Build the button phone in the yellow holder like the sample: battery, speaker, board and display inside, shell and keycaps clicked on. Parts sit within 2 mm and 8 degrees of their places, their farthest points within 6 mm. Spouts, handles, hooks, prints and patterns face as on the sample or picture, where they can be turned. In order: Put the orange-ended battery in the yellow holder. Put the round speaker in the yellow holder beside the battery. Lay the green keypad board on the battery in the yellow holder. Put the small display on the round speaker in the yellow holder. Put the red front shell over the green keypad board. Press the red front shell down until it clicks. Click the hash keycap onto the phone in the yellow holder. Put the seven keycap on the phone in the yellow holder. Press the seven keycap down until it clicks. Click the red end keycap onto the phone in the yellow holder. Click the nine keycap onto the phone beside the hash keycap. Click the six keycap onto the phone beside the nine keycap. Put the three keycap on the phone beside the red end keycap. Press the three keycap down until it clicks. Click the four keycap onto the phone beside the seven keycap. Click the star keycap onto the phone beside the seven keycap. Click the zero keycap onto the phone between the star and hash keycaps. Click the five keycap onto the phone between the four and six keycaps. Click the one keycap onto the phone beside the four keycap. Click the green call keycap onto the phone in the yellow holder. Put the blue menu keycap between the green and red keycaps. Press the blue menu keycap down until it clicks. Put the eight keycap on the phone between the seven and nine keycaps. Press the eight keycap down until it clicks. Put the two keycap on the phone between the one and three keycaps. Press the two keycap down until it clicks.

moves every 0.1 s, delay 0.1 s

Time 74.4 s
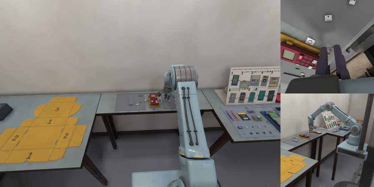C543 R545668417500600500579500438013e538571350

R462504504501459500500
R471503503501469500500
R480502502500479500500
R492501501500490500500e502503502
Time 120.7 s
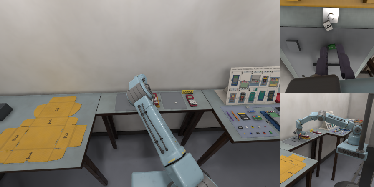C543 R496679423500600500529500404018e494594348

R500502500500500500494
R501501499
hold
R500500499500500500496
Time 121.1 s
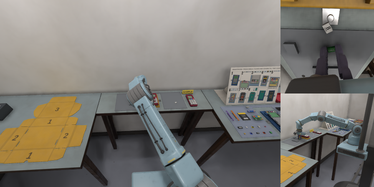C543 R496680423500600500529500404014e494595348

hold
hold
hold
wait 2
R500493500500500500490
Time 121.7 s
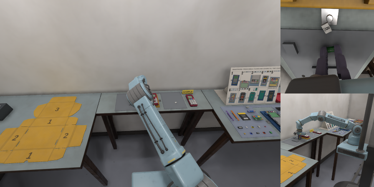C543 R496680422500600500529500404013e494595348

R501485500500499500500
R504480500500493500500
R509481501500484500500
R516482503500472500500
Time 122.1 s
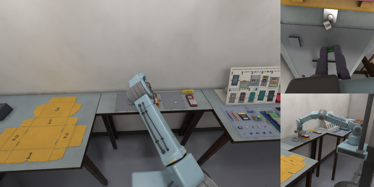C543 R497674422500600501536500407013e495591347

R523485503499461500500
R527490503499454500500
R528496504500451500500
R526501503500453500500
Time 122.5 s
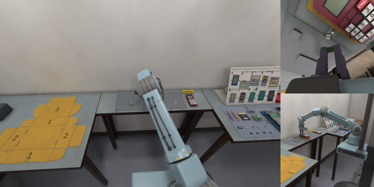C543 R507669424500600500583500444013e504584349

R524502503500456500500
R519502502500466500500
R512502502500478500500
R505501501500489500500
